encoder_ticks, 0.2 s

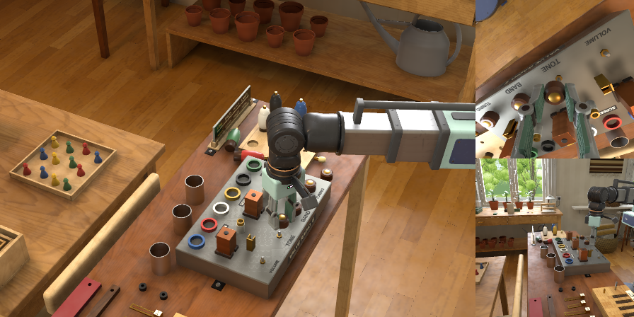R joints -30 94 64 72 0 -94 -120, 567 293 101, 0 -1 -100, 50 86 -1, 28. Torso joints 637. Base. Camera 132 1300 1204, 36 -67 -65, -89 -46 -1
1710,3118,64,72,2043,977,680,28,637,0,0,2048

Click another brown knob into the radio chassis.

1704,3112,66,74,2046,984,687,0,637,0,0,2048
